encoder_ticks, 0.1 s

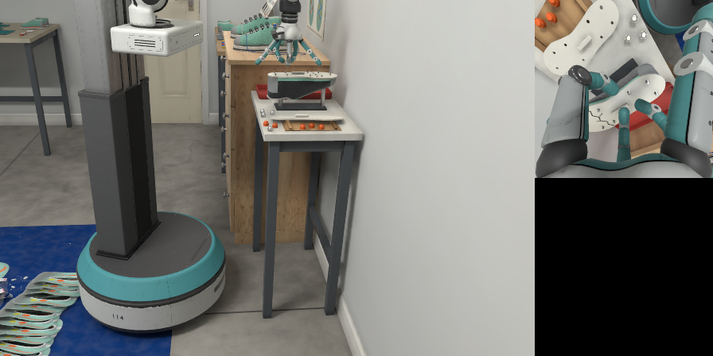R joints -25 25 115 1 39 -83, 498 209 1001, 0 0 -100, -29 96 0, 33, tips 0 -25 133, 111 -36 131, 15 20 133, -14 20 133, -113 -36 129. Torso joints 772. Camera 830 -1531 1379, -20 88 -43, 97 23 3
1768,2337,3355,2056,2496,1104,33,0,-25,133,111,-36,131,15,20,133,-14,20,133,-113,-36,129,772

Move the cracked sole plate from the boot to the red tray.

1762,2349,3339,2059,2499,1106,33,0,-24,133,114,-37,128,15,20,133,-14,21,133,-114,-37,128,772
